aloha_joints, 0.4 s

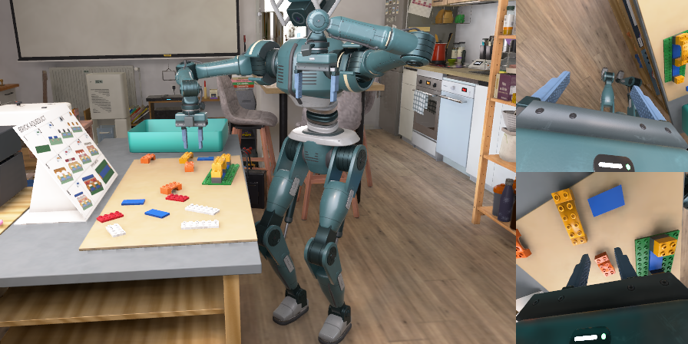R joints 78 57 -88 110 -99 84 19, 426 -248 84, 0 1 -100, -57 82 1, 44. L joints 113 60 -90 110 -72 104 -128, 402 272 302, 1 -1 -100, 0 -100 1, 110. Torso joints 386. Base. Camera 1563 1039 487, -73 -62 -29, -65 76 -2
[1.979, 1.055, -1.578, 1.917, -1.256, 1.815, -2.239, 1.00, 1.362, 0.997, -1.538, 1.925, -1.724, 1.465, 0.331, 0.40, 0.386, 0.000, 0.000, 0.000]

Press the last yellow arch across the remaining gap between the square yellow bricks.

[1.977, 1.056, -1.580, 1.919, -1.259, 1.813, -2.239, 1.00, 1.319, 1.179, -1.590, 1.951, -1.757, 1.369, 0.197, 0.40, 0.387, 0.000, 0.000, 0.000]
